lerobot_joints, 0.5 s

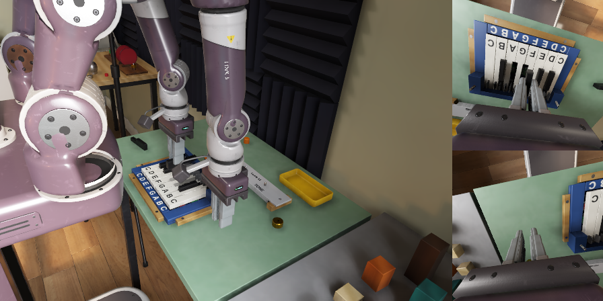R joints 12 16 35 123 2 6 -15, 304 -242 79, 0 0 -100, -1 100 0, 16. L joints -35 17 39 106 -1 19 40, 317 9 86, 0 1 -100, -7 100 1, 11. Torso joints 700. Base. Camera 16 -668 541, 48 71 -50, 84 -54 5
{"right_j1.pos": 12.2, "right_j2.pos": 15.6, "right_j3.pos": 35.5, "right_j4.pos": 123.4, "right_j5.pos": 1.6, "right_j6.pos": 5.6, "right_j7.pos": -14.6, "right_grip.pos": 17, "left_j1.pos": -35.2, "left_j2.pos": 16.6, "left_j3.pos": 39.1, "left_j4.pos": 106.0, "left_j5.pos": -1.0, "left_j6.pos": 18.7, "left_j7.pos": 40.2, "left_grip.pos": 12, "t1.pos": 700.1, "forward.pos": 0.0, "left.pos": 0.0, "turn_left.pos": 0.0}

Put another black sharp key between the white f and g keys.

{"right_j1.pos": 12.3, "right_j2.pos": 15.6, "right_j3.pos": 35.5, "right_j4.pos": 123.3, "right_j5.pos": 2.0, "right_j6.pos": 5.7, "right_j7.pos": -15.0, "right_grip.pos": 17, "left_j1.pos": -35.9, "left_j2.pos": 19.7, "left_j3.pos": 39.4, "left_j4.pos": 103.3, "left_j5.pos": 0.2, "left_j6.pos": 17.9, "left_j7.pos": 36.3, "left_grip.pos": 8, "t1.pos": 700.1, "forward.pos": 0.2, "left.pos": 0.0, "turn_left.pos": 0.0}
